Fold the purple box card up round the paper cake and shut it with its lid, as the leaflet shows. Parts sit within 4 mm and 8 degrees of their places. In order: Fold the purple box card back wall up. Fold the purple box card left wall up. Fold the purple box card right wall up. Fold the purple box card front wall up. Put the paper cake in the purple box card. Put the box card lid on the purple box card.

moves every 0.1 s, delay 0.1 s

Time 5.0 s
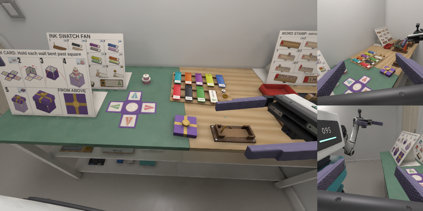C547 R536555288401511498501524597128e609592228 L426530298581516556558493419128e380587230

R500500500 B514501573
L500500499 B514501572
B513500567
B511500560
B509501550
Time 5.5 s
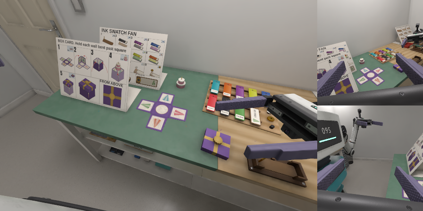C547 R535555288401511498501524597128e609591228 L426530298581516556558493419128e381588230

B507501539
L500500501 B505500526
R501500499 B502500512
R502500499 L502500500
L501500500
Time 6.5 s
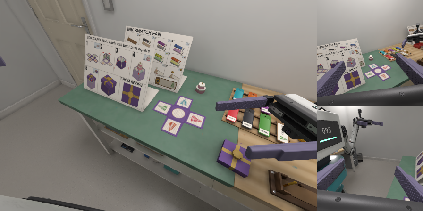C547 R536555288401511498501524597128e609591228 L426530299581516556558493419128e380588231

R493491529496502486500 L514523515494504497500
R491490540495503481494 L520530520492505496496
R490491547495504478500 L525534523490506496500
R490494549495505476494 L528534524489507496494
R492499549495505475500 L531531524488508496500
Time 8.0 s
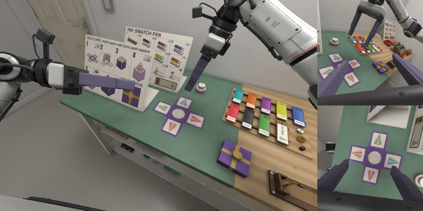C547 R530576350475597497538513592106e579535289 L482556324595529513528443422112e377574264

R513549525508497482500 L547490498497498512497e530484555
R516548524511497484500 L545499497499495515500e535481551
R518544522513497486500 L542509496501492518500
R516534517511497490500 L534524497502490520500
R512523511509498493497 L525536499503489520497
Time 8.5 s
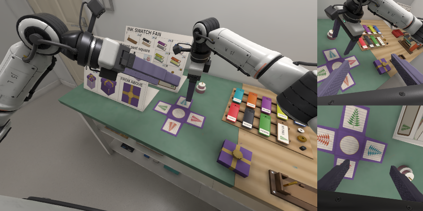C547 R538600364507599513534486593102e571541291 L506554323583553516546449427106e394563292

R506512506 L515544501504488519500
R501504502502499499500 L507549502505488517500
L502551503505489515500
L499553504504490513500
L498553504504490512500
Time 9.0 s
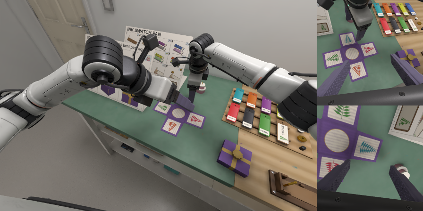C547 R541606367513597521531476592099e574544290 L514579324555576535574475438103e410562303

L496552504504490511497
L495550505504491510500
L495547505503492509500
L495537503502494507500
L497525502502496504500
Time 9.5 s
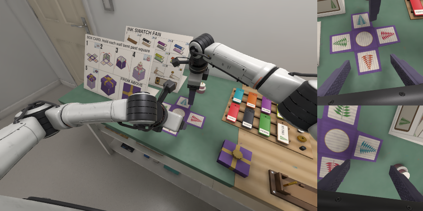C547 R541606367513597521531476592099e574544290 L512607326532581549587495451100e419571301

L498512501501498502500
L500504500
hold
hold
L500504500
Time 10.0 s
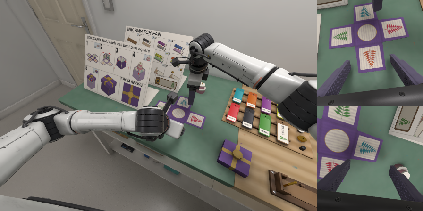C547 R541606367513597521531476592099e574544290 L511614327526582551589500455100e420574300

L500510500
L500514500
L500515500
L500512500
L500506500
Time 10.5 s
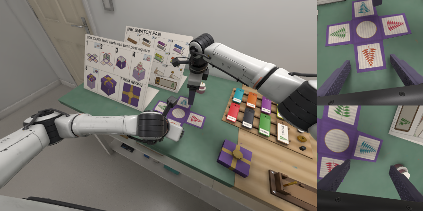C547 R541606367513597521531476592099e574544290 L511619327526582551589500454100e420576299

L500503500
hold
hold
L500502500500500500474
hold
hold
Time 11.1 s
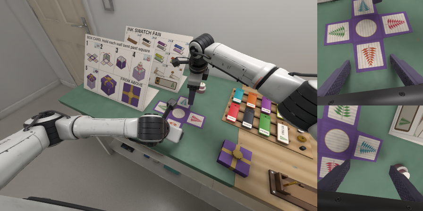C547 R541606367513597521531476592099e574544290 L511620327526582552589500454100e420577298

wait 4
L500502500500500500494
hold
hold
R500502500500500500468 L501502497
R500504500500500500460 L502501493499499500500
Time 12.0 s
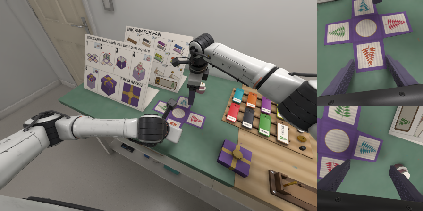C547 R541606367513597521531476592099e574544290 L511620327526581552589500455078e420577298

R501507500500500500460 L504501485
R501509500500500500460 L505501480499498500500e512503501
R500512501 L506501475500497500500e516497505
R500513501500500500460 L508501473499497500500e520491509
R500512500500500500460 L507501475500497500500e520490509
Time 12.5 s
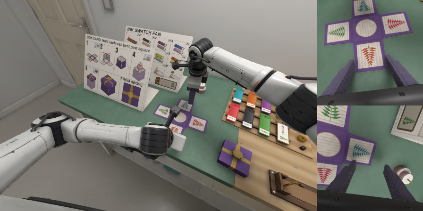C547 R541610367513597521531476592060e573546290 L513620319525582552590500457078e424577299

R500511500500500500460 L506501478500498500500e518492507
R500508500500500500472 L504502484499498500500e514493505
R500505500 L503502490e510495504
L502502495e505498502
hold
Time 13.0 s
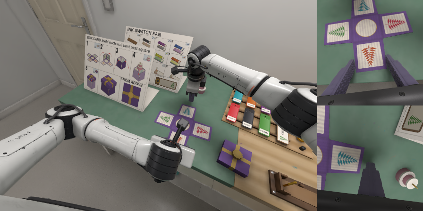C547 R541615367513597521531476592000e573548290 L516621309522582553592500461078e433573303

hold
R500504500
R499508499
R499511498
R499512498
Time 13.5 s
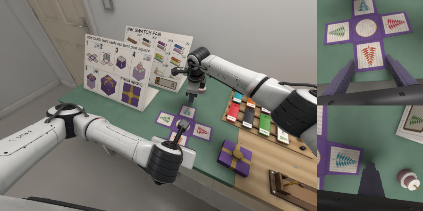C547 R541617367513597521531476592000e573549290 L516620308522582553592500461078e433573303

R499511499
R499507499
R499504497
R498502495
R498502494
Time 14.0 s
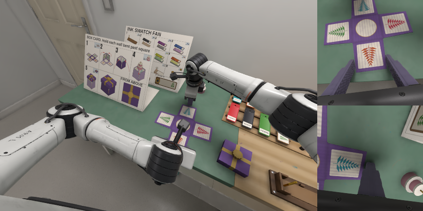C547 R541621366513597521531476592000e573551289 L516620308522582553592500461078e433573303

R498501494
R498500496500500501500
R498499497500500503500
R499497498501500508500
R499494498503501512500
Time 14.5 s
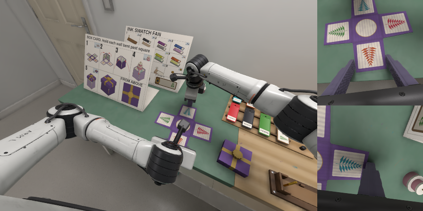C547 R540621365511597522531475592000e576552288 L516620308522582553592500461078e433573303

R498490498503505513500
R497487497503508513500
R497483495502507510500
R496480491500505507500
R493477487499503504500
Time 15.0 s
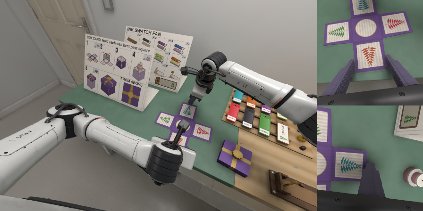C547 R540615364494596528545477587000e588553284 L516620308522582553592500461078e433573303

R491477482498501503500
R489479475498500503500
R487483470498500504500
R485491465497500504500
R484500464496501505500
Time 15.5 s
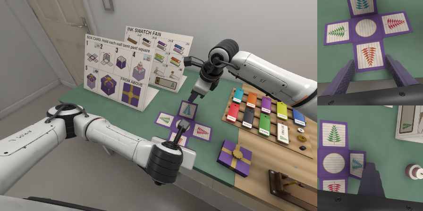C547 R535602353488595528548481585000e595550281 L516620308522582553592500461078e433573303

R486508466496506506500
R487516470496512507500
R490523477495514507500
R493527484495514506500
R496526490497512504500
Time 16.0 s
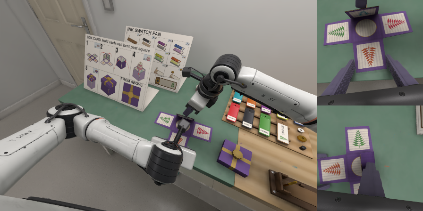C547 R528608336481595524562492578000e600556276 L516620308522582553592500461078e433573303

R498523495498510503500
R500518499
R500513501499502501500
hold
hold
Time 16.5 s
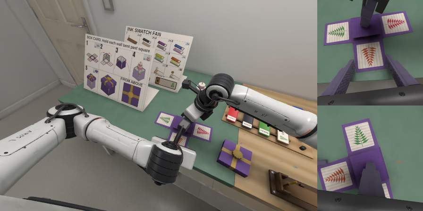C547 R527619333480595523573499568000e601563273 L516620308522582553592500461078e433573303

hold
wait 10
R500501500500501500500
R500498501499507502500
R500493501497514503500
R501486502496517504500
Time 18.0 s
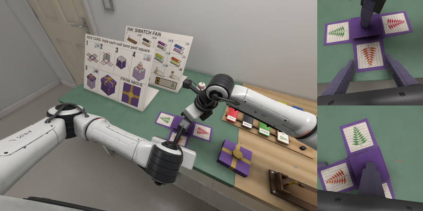C547 R527618333480595524578501562000e601563273 L516620308522582553592500461078e433573303

R501480504496517504500
R503476508496517504500
R505473512497517505500
R508475517497517504500
R509479520496518504500
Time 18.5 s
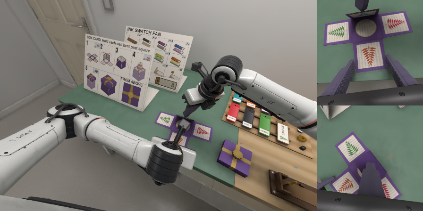C547 R529606337480595524593512534000e600559275 L516620308522582553592500461078e434573303

R507484520496517504500
R507488518496517504500
R506488515497517504500
R505488510497516504500
R503492505498510502500
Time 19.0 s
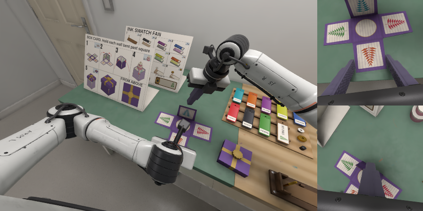C547 R532597347480595523598520501000e596555279 L516620308522582553592500461078e434573303

R501497502
R500500501
hold
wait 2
R494501502499502501500
R486501505498503501500
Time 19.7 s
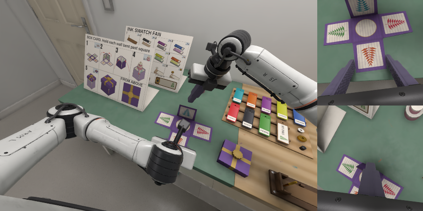C547 R533596348480595523597522494000e595554280 L516620308522582553592500461078e433573303

R475502507496505501500
R467505508495508501500
R460512506494510502500
R456518503493511502500
R456526498492511502500
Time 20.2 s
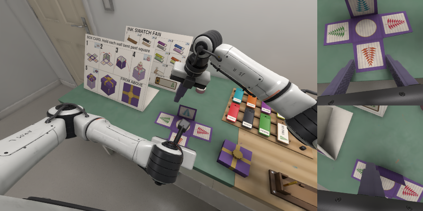C547 R516600351480597516595523479000e582553286 L516620308522582553592500461078e434573303

R458531494492511503500
R463533493493510503500
R469532493494509502500
R477526494496507502500
R485521496498504501500
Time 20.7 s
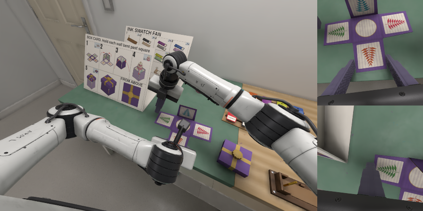C547 R496616347479597506588522458000e563558289 L516620308522582553592500461078e434573303

R493514498499502500500
R498508499
R503503499
R506501499
R507502498
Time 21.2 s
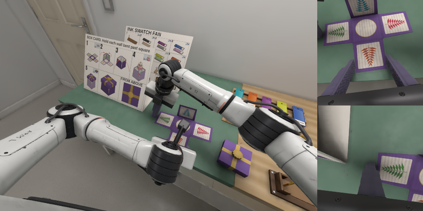C547 R493621346478597506587522456000e559561288 L516620308522582553592500461078e434573303

R506501498
R504500499501500500500
R502499499502500499500
R501496499505499496500
R501494499509498494500
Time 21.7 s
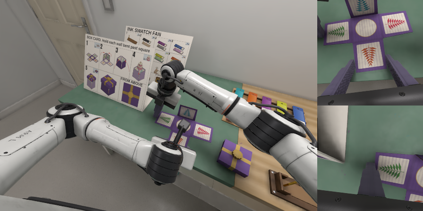C547 R495621346479597509587523456000e563562288 L517620308523582553592500461078e433573303

R502490499510495494500
R503487499510492494500
R505483498507492495500
R508479497504494496500e509494500
R513477495
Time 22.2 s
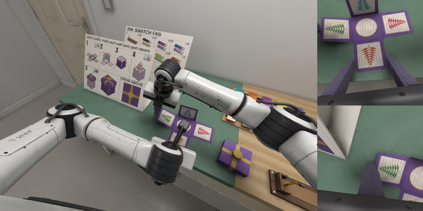C547 R497613345487596524593520470000e567560288 L517620308523582553592500460078e433573303

R518477493500500500500
R524480490499502502500
R530484488498502503500
R535491485498502503500
R537500485498503503500
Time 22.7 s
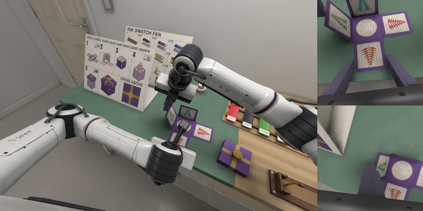C547 R509602340485596525593523470000e579558286 L517621308523582553592500460078e433573303

R534507486498503503500
R531516487499502503500
R525523490499502503500
R518527493
R510526496
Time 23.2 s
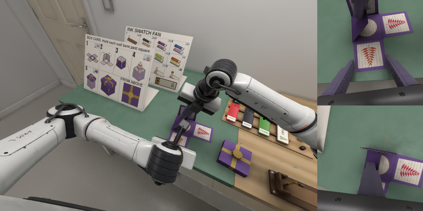C547 R525609333480595524590528465000e597563276 L516620308522582553592500461078e433573303

R505523498
R502517500
R500512500
R500507500
hold
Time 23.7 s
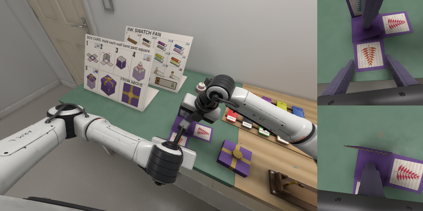C547 R527619332480595524590527465000e599568272 L517620308522582553592500461078e433573303

R500501500
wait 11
R500497500
R500492500
R499485501
R497480502
R492476504
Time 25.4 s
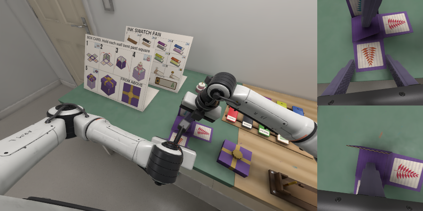C547 R527615332480595523590527465000e599567272 L517620308522582553592500461078e433573303

R487474506
R483476508
R480480509
R481484509
R483487508
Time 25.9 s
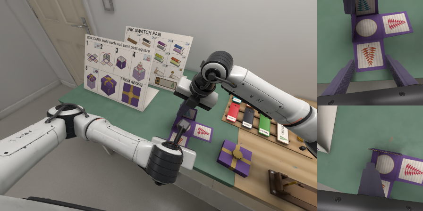C547 R520603335480595523590527465000e592561279 L517620308522582553592500461078e434573303

R486488506
R489488504
R494492503
hold
hold
